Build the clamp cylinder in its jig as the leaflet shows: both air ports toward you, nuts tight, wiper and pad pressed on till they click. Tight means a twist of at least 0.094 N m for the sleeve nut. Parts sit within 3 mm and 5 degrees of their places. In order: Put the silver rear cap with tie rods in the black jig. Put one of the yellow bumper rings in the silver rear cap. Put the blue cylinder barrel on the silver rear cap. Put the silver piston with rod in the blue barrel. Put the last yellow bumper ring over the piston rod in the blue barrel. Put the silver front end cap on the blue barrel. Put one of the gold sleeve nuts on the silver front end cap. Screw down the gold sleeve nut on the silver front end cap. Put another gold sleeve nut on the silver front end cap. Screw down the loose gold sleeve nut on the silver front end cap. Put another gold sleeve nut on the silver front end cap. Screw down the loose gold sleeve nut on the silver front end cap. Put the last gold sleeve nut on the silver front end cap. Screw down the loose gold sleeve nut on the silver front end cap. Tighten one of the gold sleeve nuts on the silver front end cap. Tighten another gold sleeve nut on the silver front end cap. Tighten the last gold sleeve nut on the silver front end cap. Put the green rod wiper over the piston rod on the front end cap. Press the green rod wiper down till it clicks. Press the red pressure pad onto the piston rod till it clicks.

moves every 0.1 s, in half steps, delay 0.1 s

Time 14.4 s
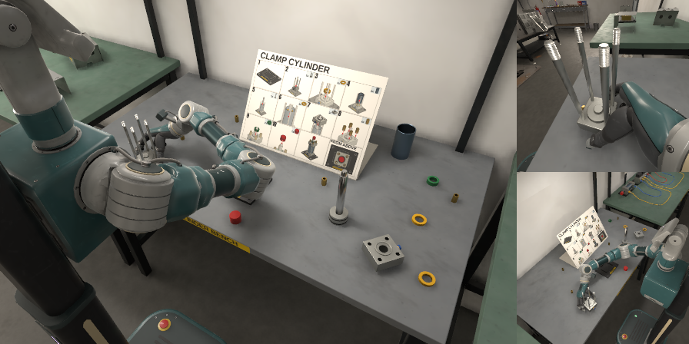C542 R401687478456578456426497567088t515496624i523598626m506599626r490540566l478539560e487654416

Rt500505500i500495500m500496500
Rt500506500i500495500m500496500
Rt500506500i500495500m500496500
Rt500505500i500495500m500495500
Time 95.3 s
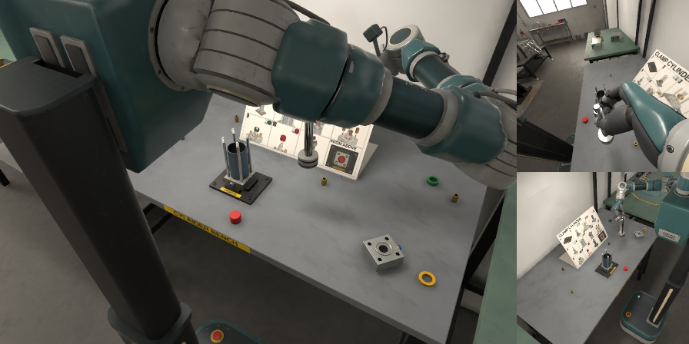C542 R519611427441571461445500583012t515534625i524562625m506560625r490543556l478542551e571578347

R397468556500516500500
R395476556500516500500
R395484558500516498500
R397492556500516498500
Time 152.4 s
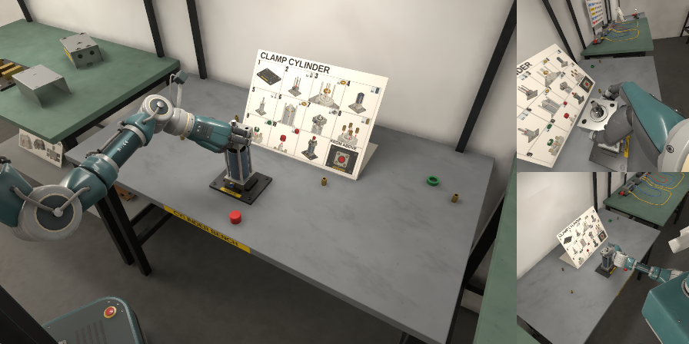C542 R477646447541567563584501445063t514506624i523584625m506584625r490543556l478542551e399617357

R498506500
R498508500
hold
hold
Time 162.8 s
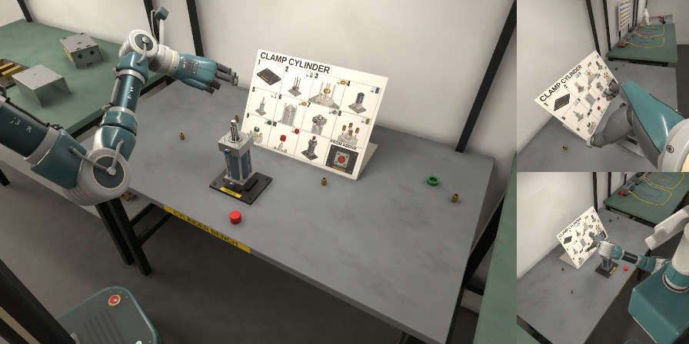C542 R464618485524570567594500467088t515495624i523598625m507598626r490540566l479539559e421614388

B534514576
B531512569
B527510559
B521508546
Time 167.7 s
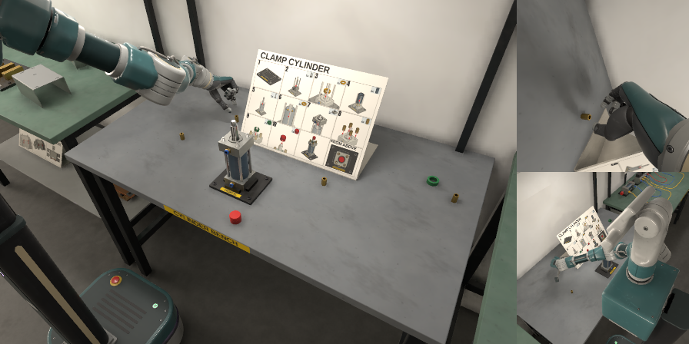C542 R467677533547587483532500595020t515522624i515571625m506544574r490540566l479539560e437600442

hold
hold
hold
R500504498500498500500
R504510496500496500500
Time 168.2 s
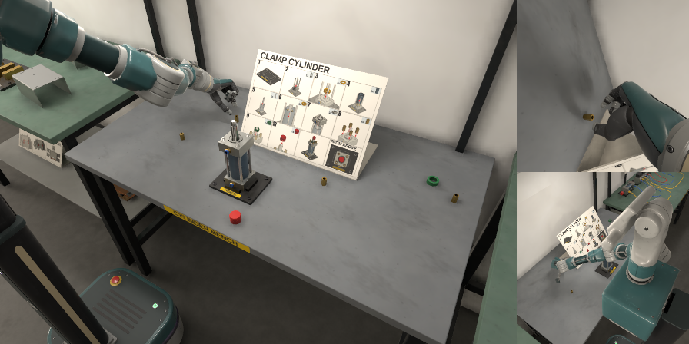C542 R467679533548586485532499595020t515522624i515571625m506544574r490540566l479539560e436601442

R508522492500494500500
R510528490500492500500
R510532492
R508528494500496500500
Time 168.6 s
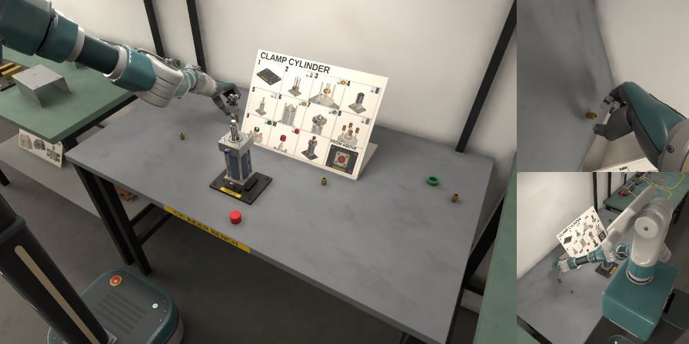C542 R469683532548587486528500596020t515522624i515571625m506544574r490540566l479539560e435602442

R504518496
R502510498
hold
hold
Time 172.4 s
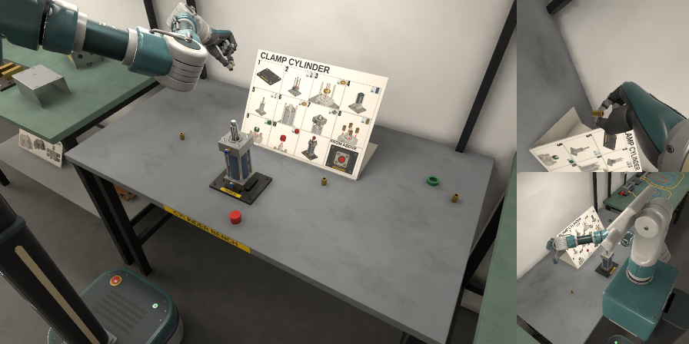C542 R471633531549587488526499597001t515536624i516559625m507545563r490543556l478542551e454585432

R496406500
R498426500
R496450500
R498474500
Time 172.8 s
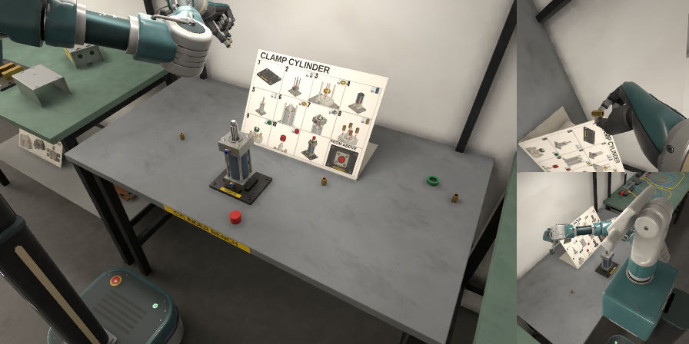C542 R471614531549587488526499597001t515536624i516559625m507545563r490543556l478542551e458577433

hold
hold
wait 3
R494500498
Rt502510497
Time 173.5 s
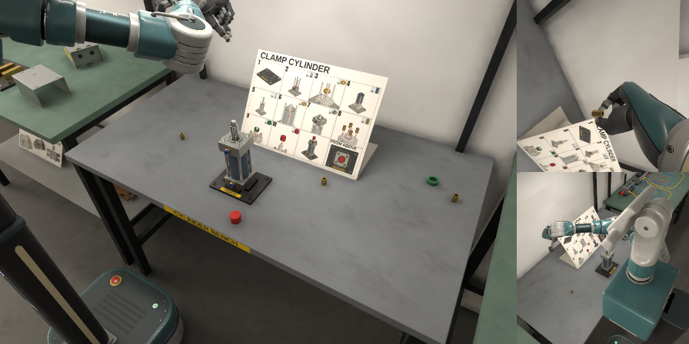C542 R471612531549587487526499596001t515536624i516559625m507545563r490543556l478542551e458576433

hold
hold
B498498500
B494494500
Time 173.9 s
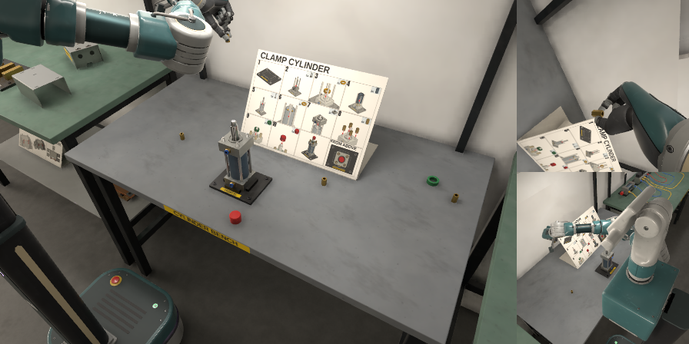C542 R471612531549587487526499596001t516535624i516559625m507545563r490543556l478542551e458577433

B487487500
B480479500
B472471500
R498498494 B466464500
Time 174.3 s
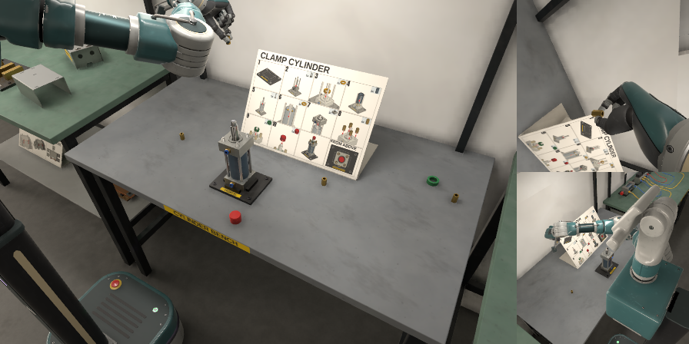C542 R472612524549586487526500596001t516535624i516559625m507545563r490543556l478542551e460577422

B461459500
B457454500
B454451500
B451448501
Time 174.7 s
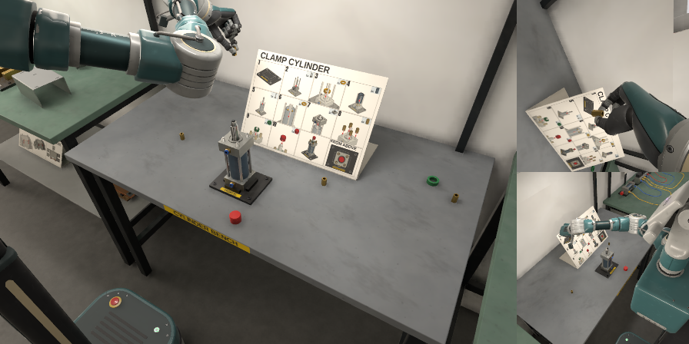C542 R478612504549587487526499596001t516535624i516559625m507545563r490543556l478542551e465577405

B450447501
B449446500
B449447500
B451448500
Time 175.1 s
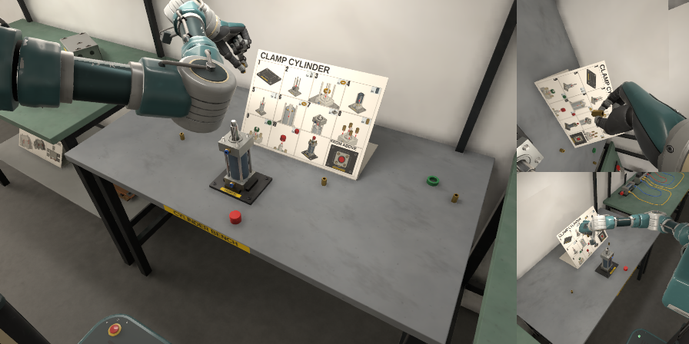C542 R486612472549587487526499597001t516535624i516559625m507545563r490543556l478542551e474577370

B454451501
B457455500
B461460500
B467465500
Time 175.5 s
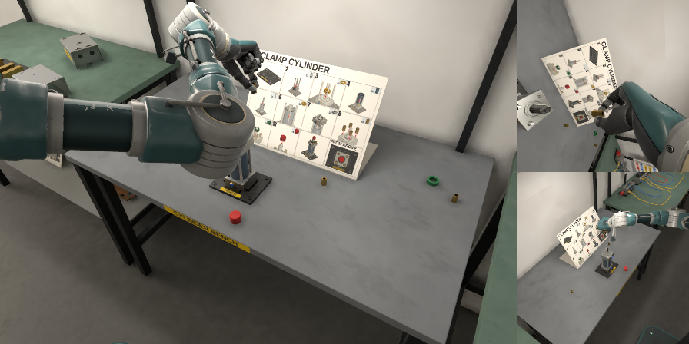C542 R493612447548587487526499597001t516535624i516559625m507545563r490543556l478542551e481577346

B473471500
B479478500
B486486500
B494493500
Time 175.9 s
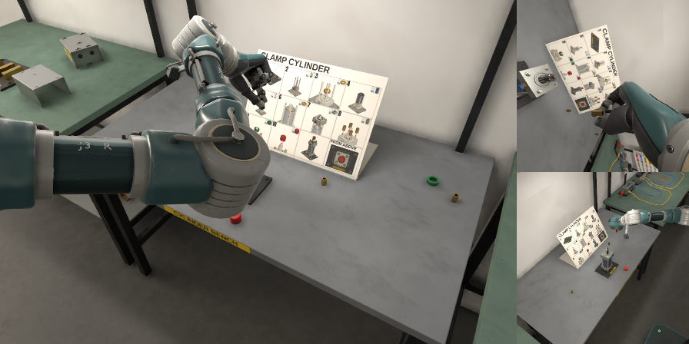C542 R497612433548587488526499597001t516535624i516559625m507545563r490543556l478542551e484577335

hold
hold
hold
hold
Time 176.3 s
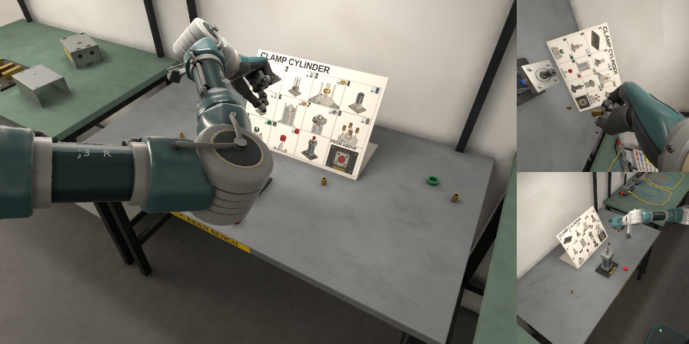C542 R497612432549586487526500597001t516535624i516559625m507545563r490543556l478542551e484577333

hold
hold
hold
hold
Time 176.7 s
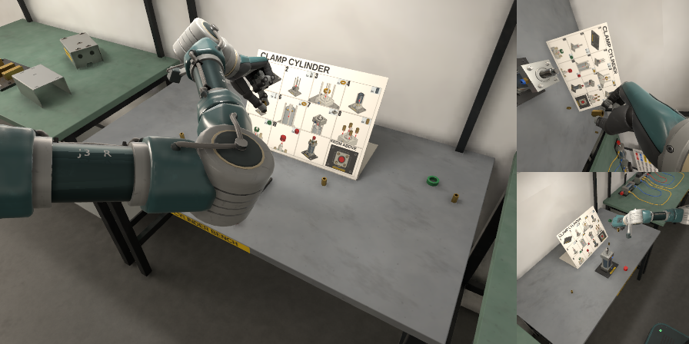C542 R497612431549587487526499597001t516535624i516559625m507545563r490543556l478542551e485577332

hold
hold
R490498502500494500500
R482498506500486500500
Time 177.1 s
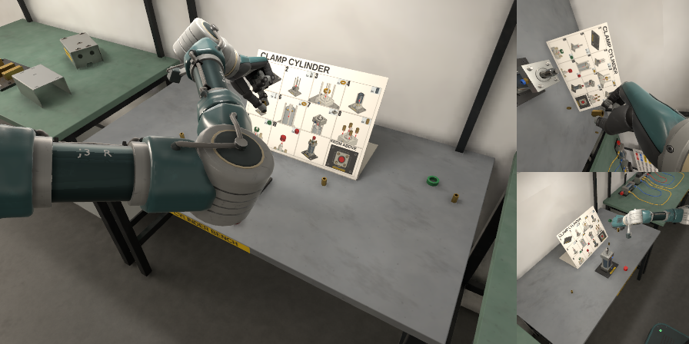C542 R497612431549587488525499597001t516535624i516559625m507545563r490543556l478542551e485577332

R470502512502474500500
R458510517502462500500
R448522523502450500500
R440532527502442500500
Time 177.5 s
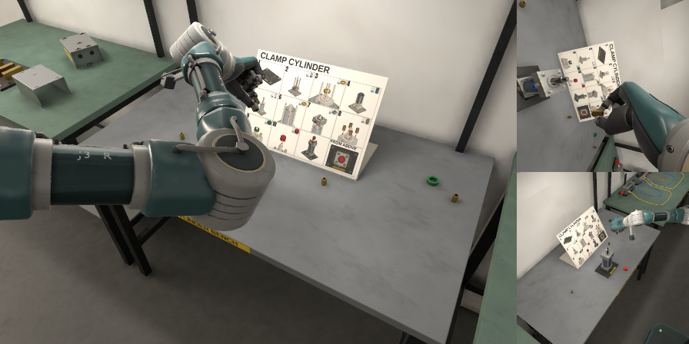C542 R490614435550586501501499600001t516535624i516559625m507545563r490543556l478542551e485577330

R435540531504438502500
R435548531504438502500
R438560529504438502500
R442570529502442502500
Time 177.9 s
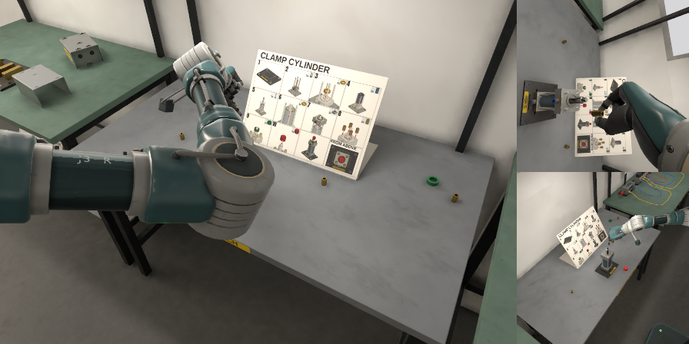C542 R479622441546586520464497593001t516535624i516559625m507545563r490543556l478542551e485579329

R450572525502450502500
R462566519502460502500e492502522
R474552512502474502500
R484534506502486502500
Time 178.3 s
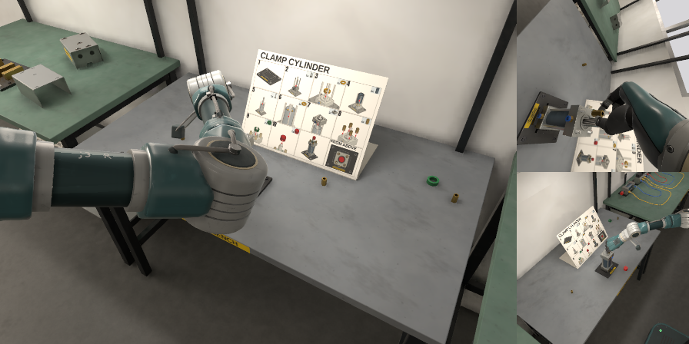C542 R469637447536586535435496576001t516535624i516559625m507545563r490543556l478542551e482580333

R490518502
R494506500500496500500
hold
R496498498500500500500
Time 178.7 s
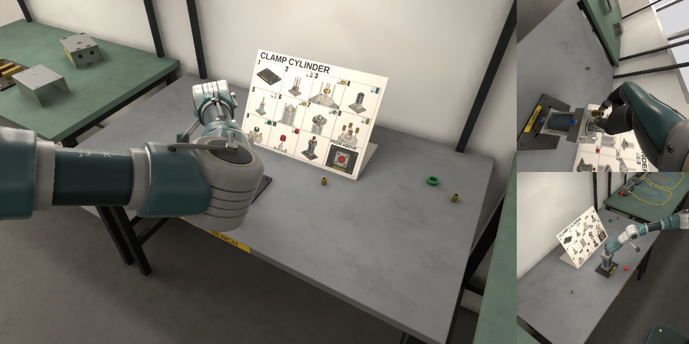C542 R469640447534587537433495574001t516535624i516559625m507545563r490543556l478542551e482581334

hold
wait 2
R498500500
R498504502498500498500
R498508502
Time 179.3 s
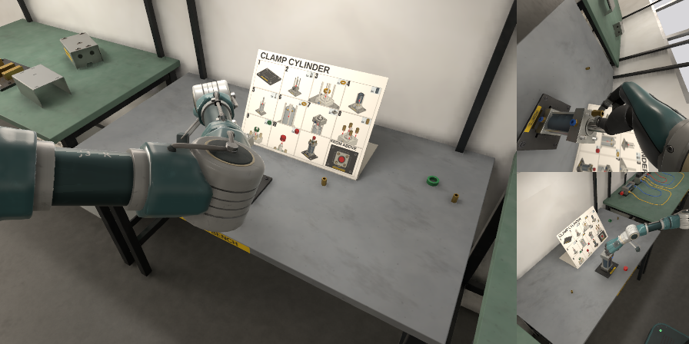C542 R469640447534587537433495574001t516535624i516559625m507545563r490543556l478542551e482581334

R498512502496500498500
R500512500
R498512500
R498508498
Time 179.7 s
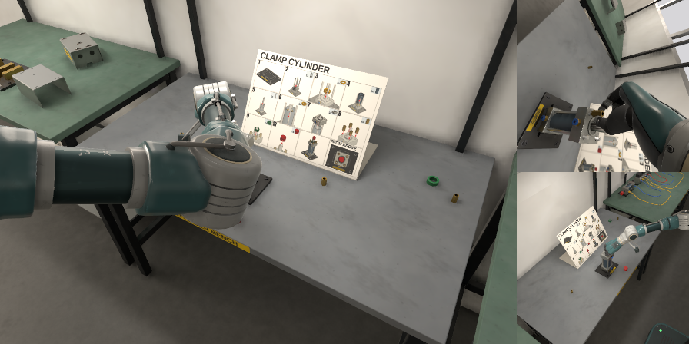C542 R469642448535587535433497574001t516535624i516559625m507545563r490543556l478542551e481582336

R496506498
hold
hold
hold
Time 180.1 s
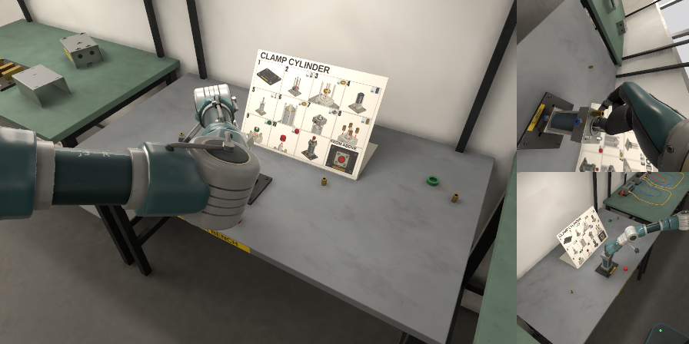C542 R469643448535587535433497574001t516535624i516558625m507545563r490543556l478542551e481582336

R496502500500522500500
R494502502500544500500
R492502502500560500500
R494500504500572498500
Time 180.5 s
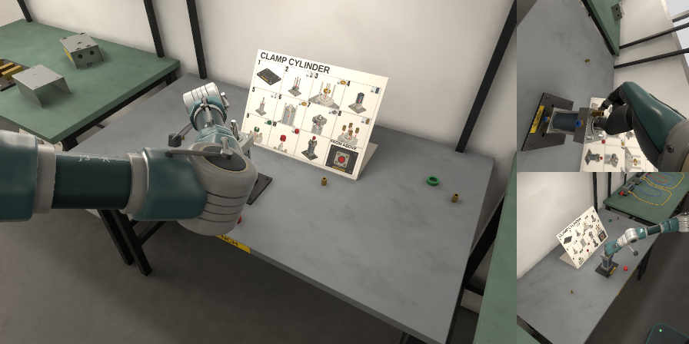C542 R469644448540587528448497585001t515535624i516558625m507545563r490543556l478542551e479585336

R494500506500582498500
R496500506502586498500
R496500506502588498500
R498500506502588498500t504511497
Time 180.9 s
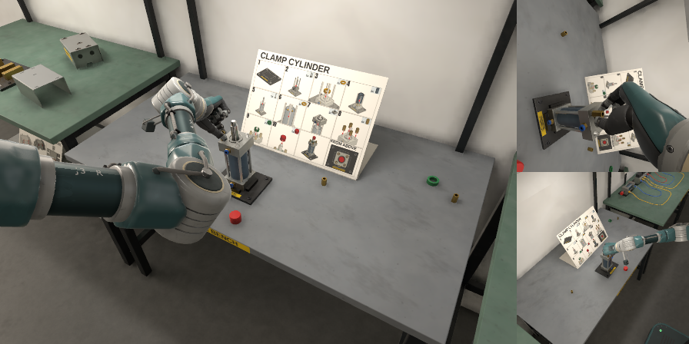C542 R469644447548587503500497600002t515535624i516558625m507545563r490543556l478542551e469595341

R498500506500588498500e425506581
R498500504500586498500
R498498504500580498500
R496498502500550498500
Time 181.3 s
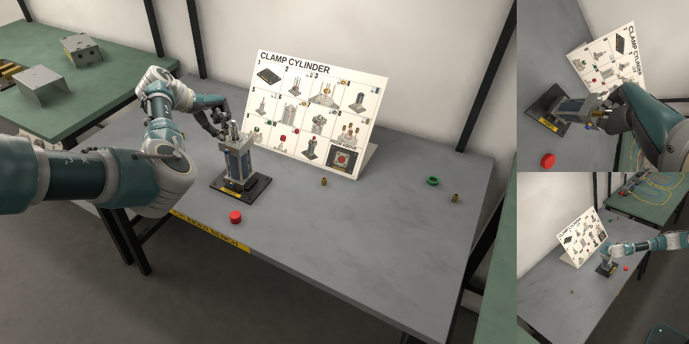C542 R469644447541588475556497583002t515534624i516558625m507545563r490543556l478542551e454598355

R496498500500520498500
hold
Rt505512496i501492497
Rt504512496
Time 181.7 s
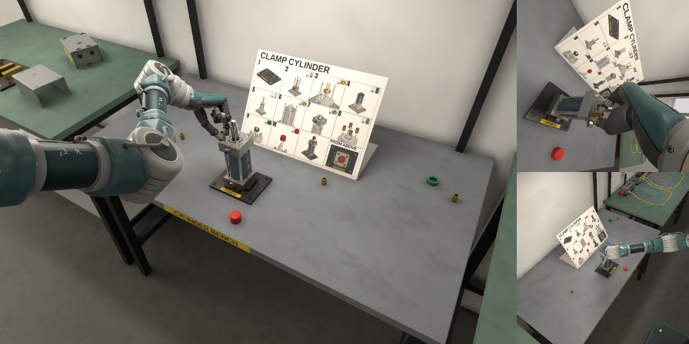C542 R469644447537587469568497573002t515535624i516558625m507545563r490543556l478542551e448596361

R494498502496492500500t501505499i500496499
R492496502492480498500t500499500i500499500
R492494500492458498500t500498500i500501500
R492496496496436498500t500498500
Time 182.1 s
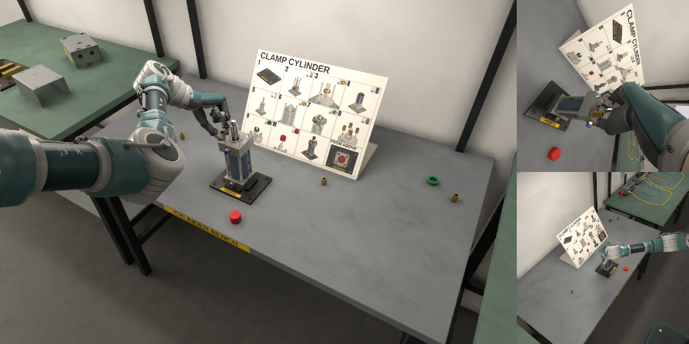C542 R469644447541586469561499579004t515533625i516559626m507545563r490543556l478542551e449596361

R494498490500416500500t500498500i500502500e579506419
R496500488500402500500t500497500i500503500e587492411
R498500488500396502500i500503500e589474413
R498500490500394502500e583458425
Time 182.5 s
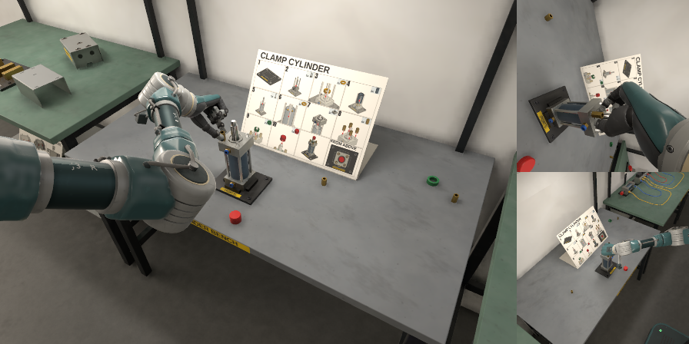C542 R468643447552585497506500600008t515530625i516562625m507545563r490543556l478542551e462597347

R498500492500404502500m500498503r500498504l501498502
R500498494500418502500i499501500m500499503l500499503
R502498494500432502500m500499507r500498507l501498506
R504496498502456502500m500501505r500500504l500499503
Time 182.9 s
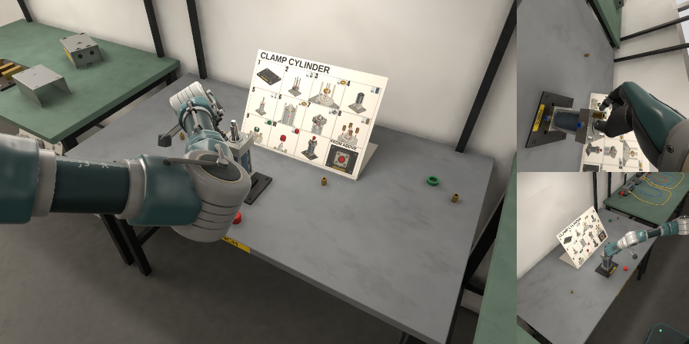C542 R468643447544585528446501584009t515529625i516564625m507544566r490541559l478540553e477588336

Rt500501500m500500503r500500502
Rm500500502r500500502l500500502
Rm500500502
Rm500500502r500500502
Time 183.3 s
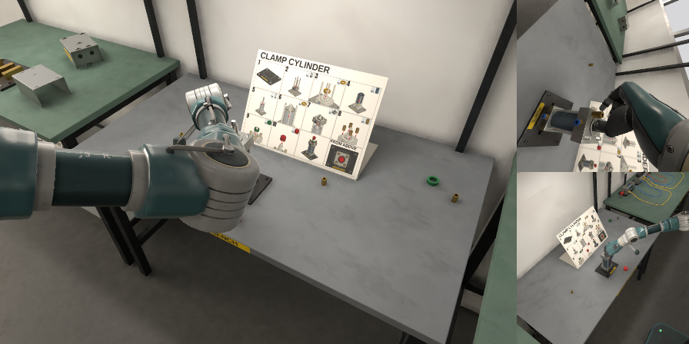C542 R468643447539585534435499576009t515530625i515564625m507543571r490541563l478539557e480583335

R498498498500502500500t500506500i501495500m499500503r500500502l501500502
R498498498500506500500
R494500500500520500500t500506500i500495500m500500502
R492500502500544500500t500500499i500497500
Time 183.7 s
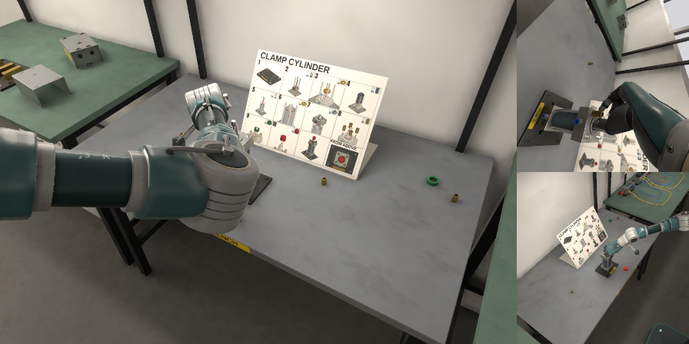C542 R469643447541585532439499579003t515534625i516560626m506543574r490541566l479539560e479584335

R492500506500566498500t500505498i500495498
R494498508500586498500t501510497i501492497m500500497r500500498l500500498
R496498508500596498500t502513496i502489496r500500497e429550557
R498496508502600498500i502490497m500500497r500500497l501500497e425534573
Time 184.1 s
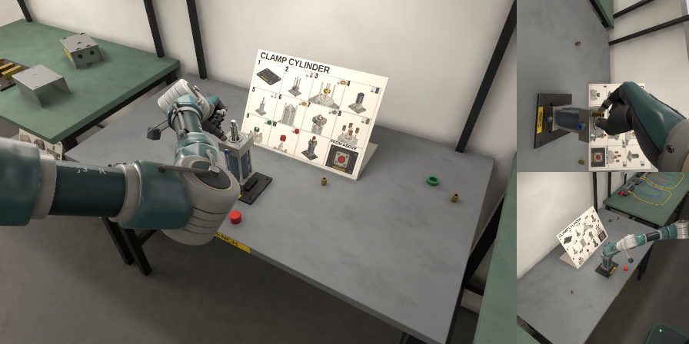C542 R468644447551586506488500599001t514535624i516558625m506544572r490541564l479539558e468595341

R500496508502600498500m500500497r500500497
R502496508500600498500m500500497r500500497l501501498
R502496508498598498500m500500497r500500497l500500498
R502496506498592498500
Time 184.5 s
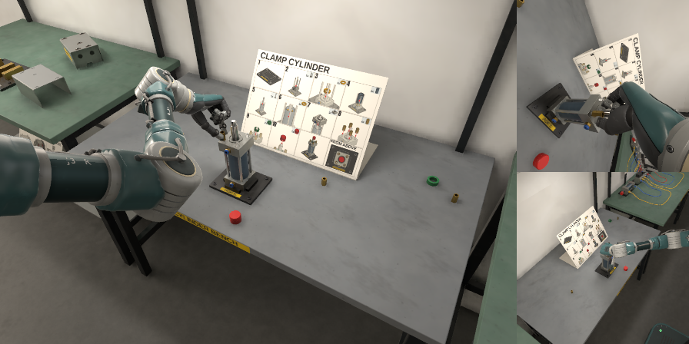C542 R469644447545586476546500589001t515535624i517558625m507544569r490541561l479540555e456598353

R502496504500574498500m500500497r500501497l500500498e431452587
R500496500500542498500
R500496498500516498500m500500497r500501497l500501498
R498496498
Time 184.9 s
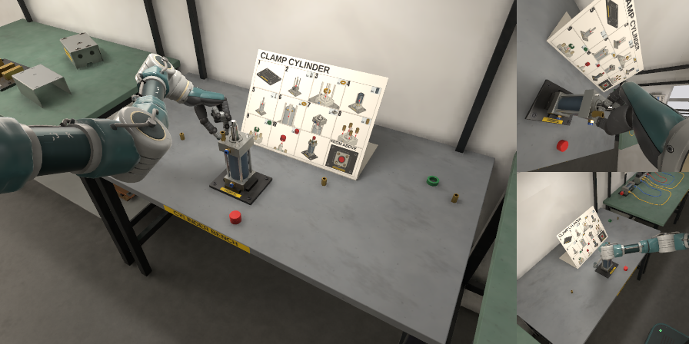C542 R468644448531586459579501562001t515535624i517558625m507544565r490542558l479540553e443591369

Rm500501498r499501498l500501498
hold
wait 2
R498494498
hold
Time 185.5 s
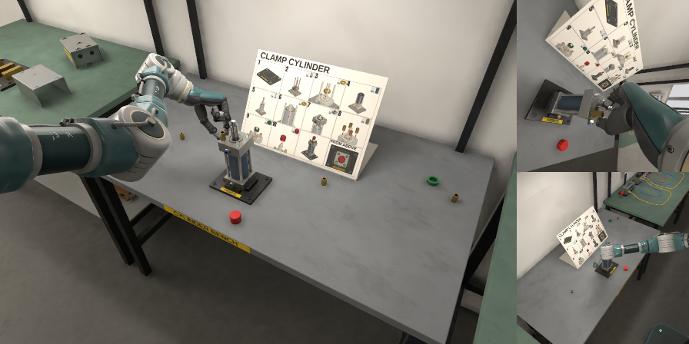C542 R468644447531586459579501562001t516535624i517558625m507545563r490542556l478541551e443591369

hold
R498496498500486500500t501510497i501492497m500500499r500501500l500501500
R496496498500470500500t500504499i500497499
R494496496500446500500t500499500i500501500m500500501r500499500l500499500
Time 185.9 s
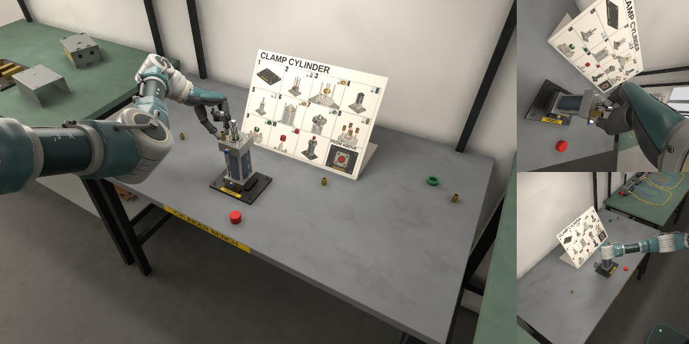C542 R469644447534586461575501566002t516535624i517558625m507545563r490543556l478542551e444592368

R494498494500426500500i500501500m500500501r500499500l500499500
R494500490500406500500t499499500i500502500e589516409
R494502490500396500500t500499500i500502500e596500404
R496502488500392500500t500498500i500503500e594482406
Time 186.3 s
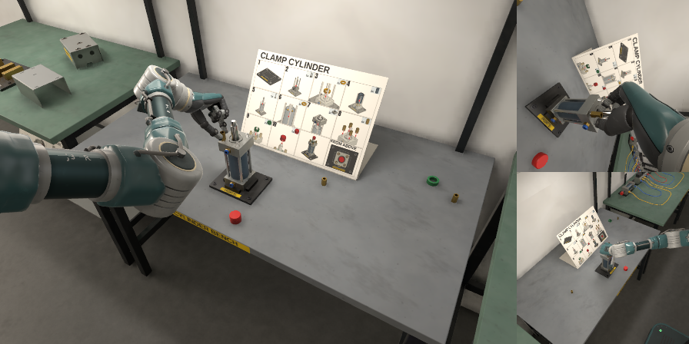C542 R469643447551585489521500598006t516532625i516561625m507545564r490542556l478541551e462596349

R496502490500394502500t500498499e585466417
R496500490500404502500i499502500m500499503r500500503l501499502
R498500492500414502500t499499500m500498504r500499504l501499505
R498500494500424502500m500497505r500499507
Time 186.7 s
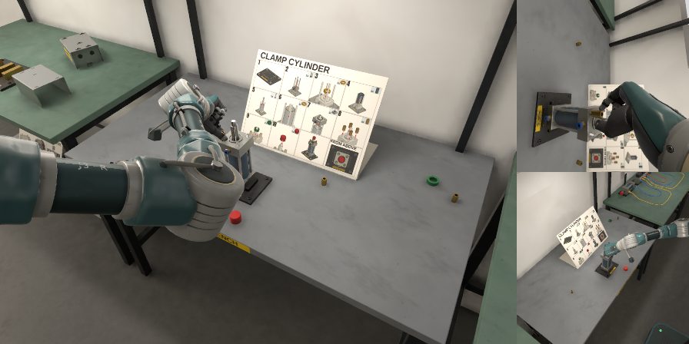C542 R468643447549585520462500593009t516530624i516563625m507544565r490542558l478540552e474591338

R502498496500434502500m500500507
R502498496500444502500r500500504l500500502
R504498496500448502500
R502500496500448502500m499501502r500500502l500500502
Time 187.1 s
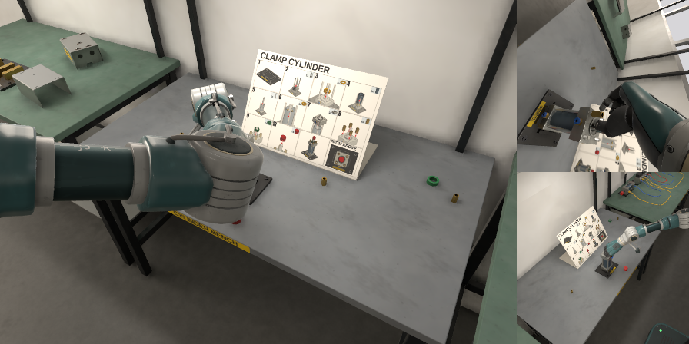C542 R468643447534585540423501564009t515529625i516564625m507543573r490541564l478540557e482578336

R502498498500444502500
R500498498500438502500e472534524
R500496498502440502500r500500501l501500501
R496500498502460500500
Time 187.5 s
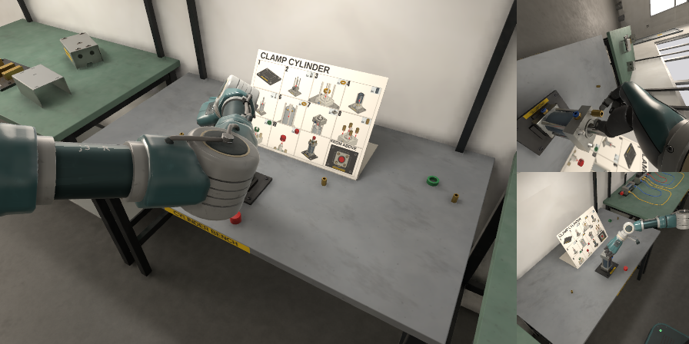C542 R469643447515585550404500529009t515530625i516564625m506544574r490541566l478540558e479582340

hold
Rl500499501
hold
R498498498
hold
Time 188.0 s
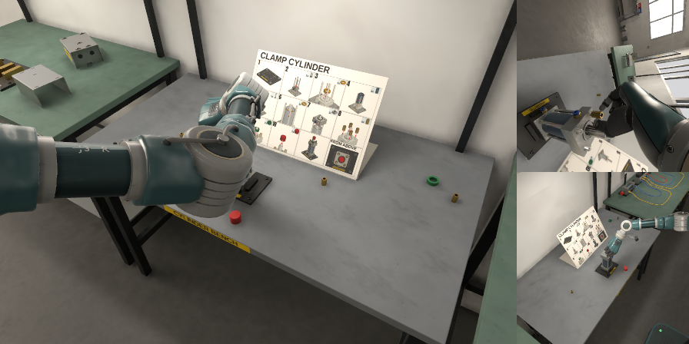C542 R468643447512585552403500522009t515530625i516564625m506544574r490541566l478539560e478583341

Rt500504500i500497500
R498500498500502500500t500505500i500495500
R496500498500506500500t499505500i500495500
R496500498500512500500t499505500i500495500
R494500500500520500500t500502499i500498499
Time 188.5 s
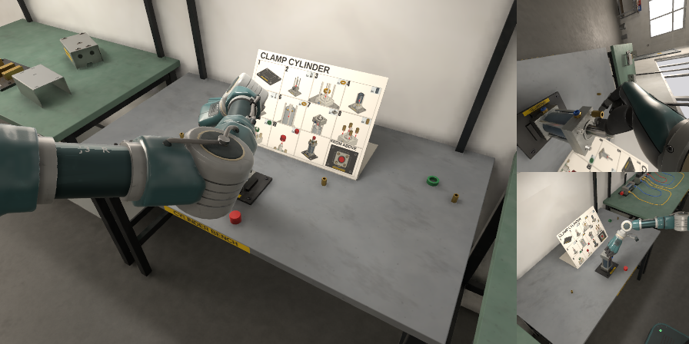C542 R469643447513585551403500525003t515534625i516560626m506544574r490541566l478539560e478583341

R494500500498536500500t501506498i501494498m500500499r500500499l501500499
R494500502498550500500t502510496i502490496m500500497r500500497l501500497
R494498502500558498500t502512496i502489496
R492498500502558500500m500500497r500500497l501500497e508496486
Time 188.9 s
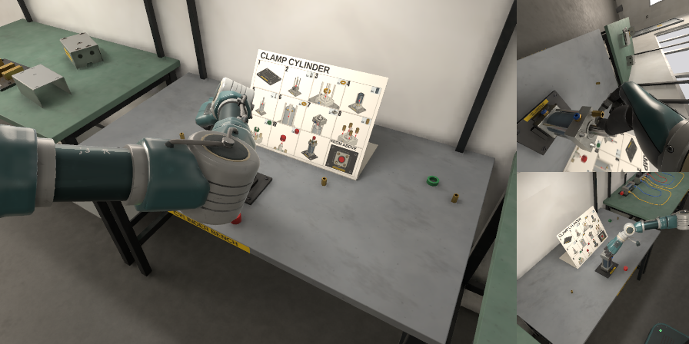C542 R469643447526585545413500550001t515535624i516558625m506544572r490540564l479539558e480582337

R492498502502556500500m500500497r500500497l501501497e494516490
R492498502500556500500m500500497r500500497
R492498504500560500500m500500497r500500497l500500498
R492498506500572500500m500500497r500500497l500500498
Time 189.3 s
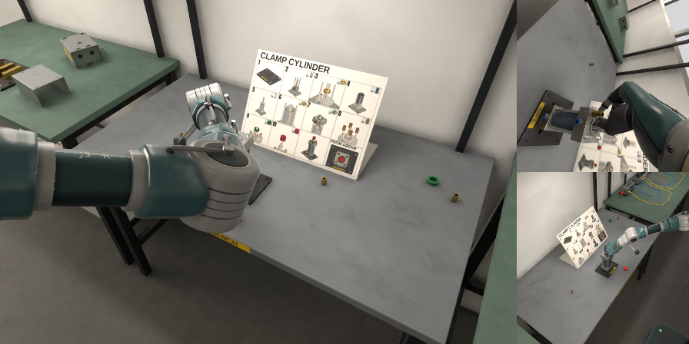C542 R468643447543585530443500582001t515535624i516558625m506544568r490540560l479540554e479585335

R494498506502584500500
R494498508500596498500t502511497m500500497r500501498l500501498
R496498508500606498500
R498498510500612498500m500500497r500501498l500501499e410520595
